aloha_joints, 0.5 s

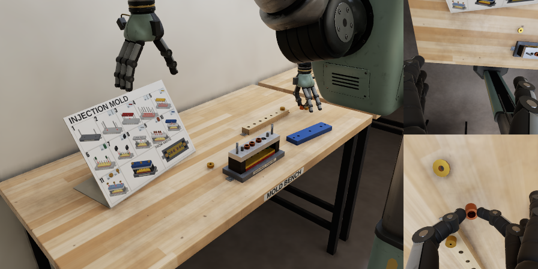R joints 86 56 -121 65 -59 13 -60, 523 -526 56, -4 2 -100, -95 30 5, 14, tips 0 -16 144, 23 88 141, 0 16 146, -23 83 142. L joints -16 136 23 119 -65 37 -126, 439 348 413, 0 0 -100, 0 -100 0, 126, tips 0 76 145, 23 -74 147, 0 -74 147, -23 -74 147. Torso joints 877. Base. Camera -247 810 655, 66 -60 -45, -69 -73 -4
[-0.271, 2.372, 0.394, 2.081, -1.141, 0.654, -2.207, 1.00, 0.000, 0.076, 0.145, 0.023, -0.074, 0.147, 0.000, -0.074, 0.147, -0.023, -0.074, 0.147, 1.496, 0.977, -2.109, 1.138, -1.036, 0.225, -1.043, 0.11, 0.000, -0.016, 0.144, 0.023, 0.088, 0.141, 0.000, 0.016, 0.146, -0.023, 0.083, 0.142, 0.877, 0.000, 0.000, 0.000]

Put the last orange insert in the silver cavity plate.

[-0.274, 2.374, 0.394, 2.079, -1.140, 0.654, -2.207, 1.00, 0.000, 0.076, 0.145, 0.023, -0.074, 0.147, 0.000, -0.074, 0.147, -0.023, -0.074, 0.147, 1.625, 1.092, -2.008, 1.553, -1.194, 0.091, -0.807, 0.00, 0.000, -0.009, 0.142, 0.023, 0.078, 0.145, 0.000, 0.004, 0.142, -0.023, 0.078, 0.145, 0.877, 0.000, 0.000, 0.000]
